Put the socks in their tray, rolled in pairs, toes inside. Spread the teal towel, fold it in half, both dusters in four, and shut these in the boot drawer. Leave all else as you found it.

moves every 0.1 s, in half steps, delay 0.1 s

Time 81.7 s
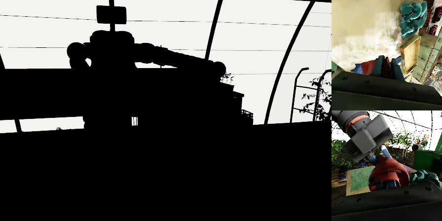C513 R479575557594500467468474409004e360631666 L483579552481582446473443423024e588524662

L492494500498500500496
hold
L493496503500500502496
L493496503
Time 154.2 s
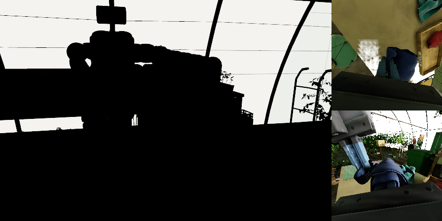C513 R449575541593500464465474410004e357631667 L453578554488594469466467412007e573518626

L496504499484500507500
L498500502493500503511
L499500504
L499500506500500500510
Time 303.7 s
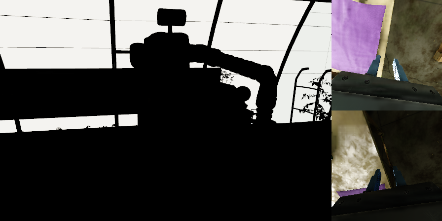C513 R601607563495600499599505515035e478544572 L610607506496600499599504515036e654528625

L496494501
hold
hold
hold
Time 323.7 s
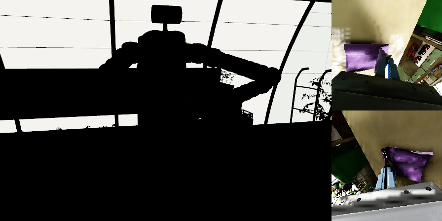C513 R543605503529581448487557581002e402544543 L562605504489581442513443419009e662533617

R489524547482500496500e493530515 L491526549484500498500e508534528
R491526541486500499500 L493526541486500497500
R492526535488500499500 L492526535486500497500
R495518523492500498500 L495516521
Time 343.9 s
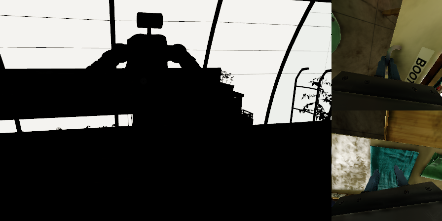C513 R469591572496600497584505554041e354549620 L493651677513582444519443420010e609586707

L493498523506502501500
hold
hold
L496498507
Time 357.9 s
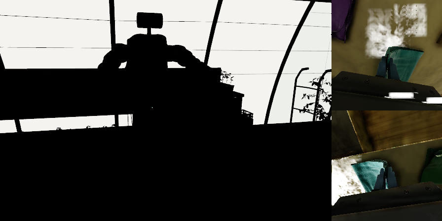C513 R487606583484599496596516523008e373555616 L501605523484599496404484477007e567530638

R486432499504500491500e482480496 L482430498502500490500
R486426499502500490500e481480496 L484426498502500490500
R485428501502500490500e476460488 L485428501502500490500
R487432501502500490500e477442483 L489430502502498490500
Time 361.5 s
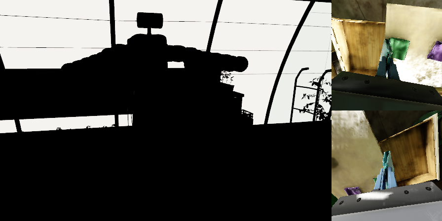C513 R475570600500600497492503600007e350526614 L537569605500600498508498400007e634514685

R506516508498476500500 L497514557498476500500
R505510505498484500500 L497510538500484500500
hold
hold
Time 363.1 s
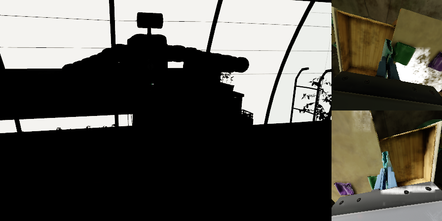C513 R477573601501600497479504598007e351528614 L537572615501600497522497402007e638516692

hold
hold
hold
hold
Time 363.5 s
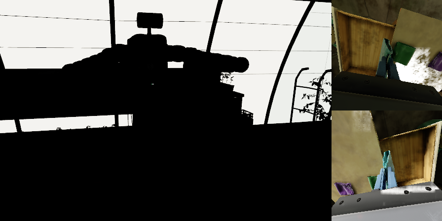C513 R477573602501600497479504598007e351528614 L537572615501600497522497402007e638516691

hold
hold
hold
hold
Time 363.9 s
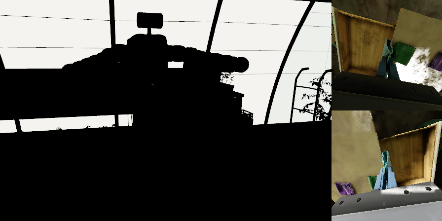C513 R477573602501600497479504598007e351528614 L537572615501600497522497402007e638516691

hold
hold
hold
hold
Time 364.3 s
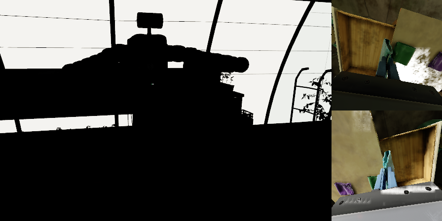C513 R477573602501600497479504598007e351528614 L537572615501600497522497402007e638516691

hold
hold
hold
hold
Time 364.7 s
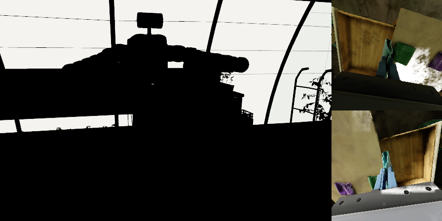C513 R477573602501600497479504598007e351528614 L537572615501600497522497402007e638516691

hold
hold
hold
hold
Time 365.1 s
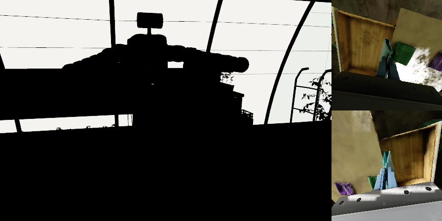C513 R477573602501600497479504598007e351528614 L537572615501600497522497402007e638516691

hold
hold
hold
R500536502 L498536502
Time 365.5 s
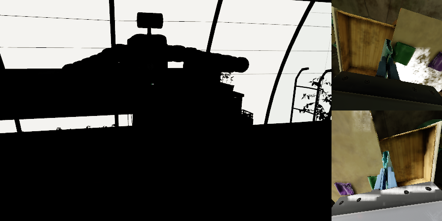C513 R477573602501600497479504598007e351528614 L537572615501600497522497402007e638516691

R500572502 L498574502498500500500
R498586502498498500500 L498586502
R498580500 L498578500498498500500e492534498
R498572500498500500500 L500570502498498500500
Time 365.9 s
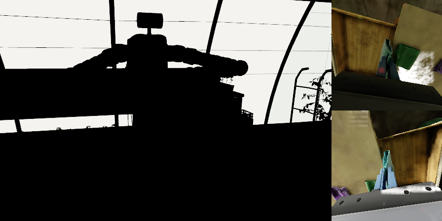C513 R477589601501600496478504598007e351536617 L536589614501600496522496402007e636523692

R500562502498500500500 L499562504496500499500
R500550502496500499500e505522505 L498550502496500499500
R498546502494500499500e505518505 L498546502496498499500
R498538500494500499500 L500538498494498499500
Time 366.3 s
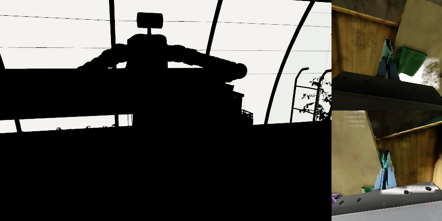C513 R477601601501600494479506598007e351540618 L536601614501600494522494403007e635529693

R500536500494498499500 L500536500494500499500
R500532500494498499500 L500532500494500499500
R498534502494500499500 L498532502494500499500
R497532505492500498500 L497532505492500498500
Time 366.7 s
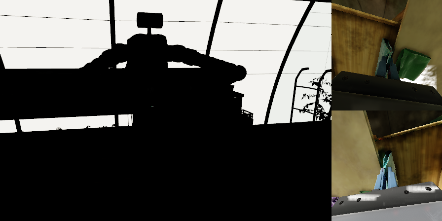C513 R477609601502599490479510597007e351544620 L536609614502600490522490403007e635532694

R497532512490500498500 L497532512490500498500
R496532519488500497500 L496532519488500497500
R494532525486500497500 L494530525486498497500
R492530527486500497500 L493530529486498497500
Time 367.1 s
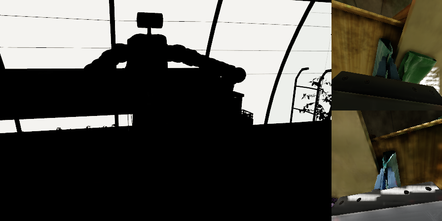C513 R476616603503599484479517596007e350547622 L536616617503599484521484404007e635535696

R491532531486498497500 L491530531486500497500e500518510
R490530533486500497500 L490532533486500497500
R492530537486500497500 L490530535486500497500
R491530539488500497500e495520513 L491530539486500497500
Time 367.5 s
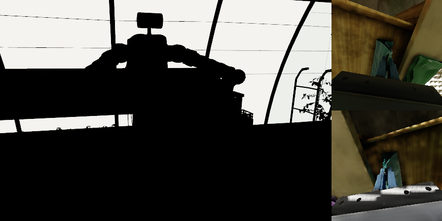C513 R475623610506596474479526594007e347552625 L534623623506597475522474406007e636539700

R491532539488500497500 L491530539486500497500
R491532539486500497500 L491532539486500497500
R491534541488500497500 L491534541488500497500
R491534541488500497500 L491532541488500497500
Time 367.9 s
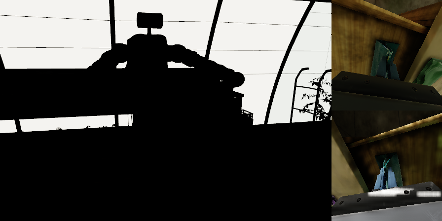C513 R473631619508593465480536591007e345558630 L532631632508593465521464409007e636546706

R491534539488500497500 L491534539488500497500
R489532539488500497500 L489534540488500497500
R490530537488500497500 L490530537488500497500
R491530539490500498500 L490528537490500498500e493522511
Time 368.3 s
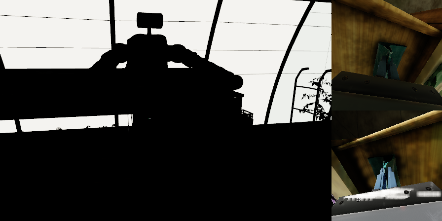C513 R471638627509590458481543588007e344565635 L530638640509590458520457412007e636553711

R492528535492500498500 L492528535492500498500
R492526533494500499500e502516511 L492524533494500499500
R492526533494500499500 L492526535495500497500
R493520531492500498500 L493522531493500496500
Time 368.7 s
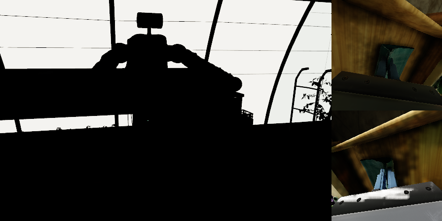C513 R470645634510588454481547586007e344569638 L529644647510588454520453414007e635557714

R491520529492500498500 L491520529492502498500
R494510517 L494510517
hold
R500498502
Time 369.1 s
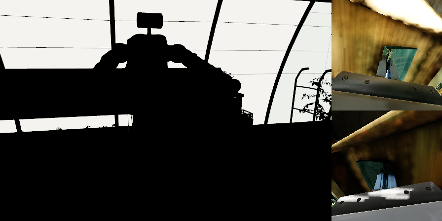C513 R469647638511586451482550584007e343572640 L528647651511586451519450416007e635559716

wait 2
L500496502
R498498500
hold
L500498500
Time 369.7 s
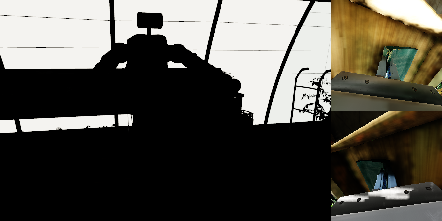C513 R469648638511587451482550585007e343572640 L528647651511587451519450415007e635559717

R500498500
hold
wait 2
R495502513504500501500 L497500514504500501500
R493506523508500502500 L494506525508500502500
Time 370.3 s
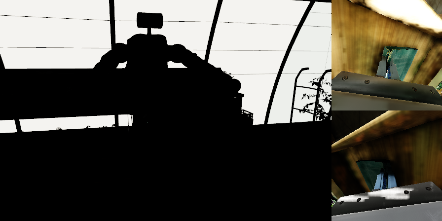C513 R469648638511587451482550585007e343572640 L528647651511587451519450415007e635559717

R492506527508500502500 L494506527508500502500
R493504523508500502500 L493504523508500502500
R496502518508500502500 L494502517508500502500
R497500512510500502535 L495500511510500502535
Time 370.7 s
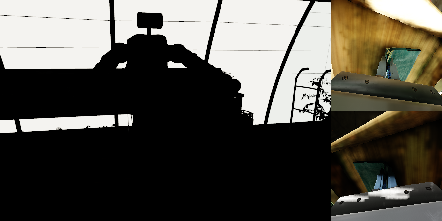C513 R468649642510589456481545587007e343572641 L527649656509589456519455413007e635560718

L499496506
R498494502 L500494502
hold
hold
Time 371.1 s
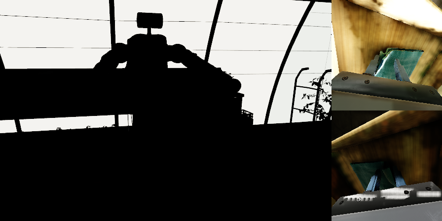C513 R467649644509591460480541589042e342572641 L527649657508591460520459411042e635559717

hold
hold
hold
L498498502
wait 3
R498496510506500501500 L496496507506500501500
R496492518512500503500 L495492513512500503500
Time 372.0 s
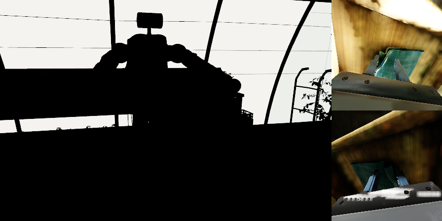C513 R467649644509591460480541589042e342572641 L527649657508591460520459411042e635559717

R494488517514500503500e500486490 L496486516514500503500e502486484
R495484513514500503500 L497482514514500501500
R496476509514500503500 L498474510514500501500
R498466508514500501500 L498466508514500503500
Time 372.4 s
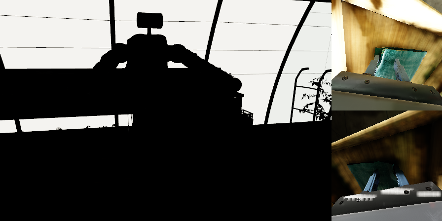C513 R467647647506595470479531593042e342570639 L526646660507595470520469407042e636556715

R499454506514500501500 L499456506514500503500
R497448505514500503500 L497448503514500503500
R498444498511500505500 L500444498512500503500
R501440488510500502500 L502440490510500502500
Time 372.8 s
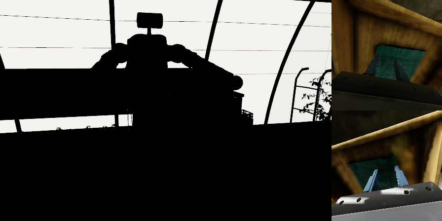C513 R466637648505598479479521595042e342565636 L526637661504598479521479405042e638550713

R505434479510500502500e504462472 L503434478510500502500e506460475
R506430466510500502500e507456469 L506430466510500502500
R508424457510500502500e507456469 L508422457510500502500
R509422453510500502500e507458471 L508422455510500502500
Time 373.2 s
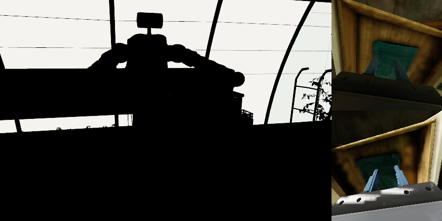C513 R467625643503599485479515597042e342559632 L527625656503599485521485403042e639544710

R506450473e507472479 L505450470
R502480490
hold
hold
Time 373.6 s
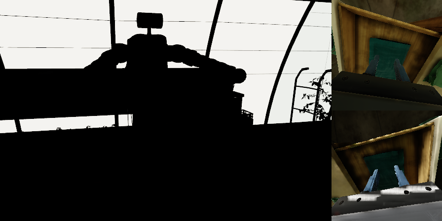C513 R469615636502599490478510597042e343553628 L528615650502599490521490403042e640538707

R522484474502502500500 L532482477502492500500
R547470447504502501500 L563468449502484502500
R558462435504502501500 L579462434501480504500
R557464437504502501500 L576464435503480505500
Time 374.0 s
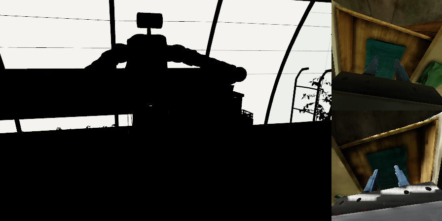C513 R473612631502600491479509597042e348552625 L535612645502600491527491404042e643535710

R555468441504502501500 L572462438503482503500
R555468441504502499497 L568464436502482502500
R549476446504502499500 L562468436502482502500e506478499
R552478444504502501500 L558472433501482504500e502480492
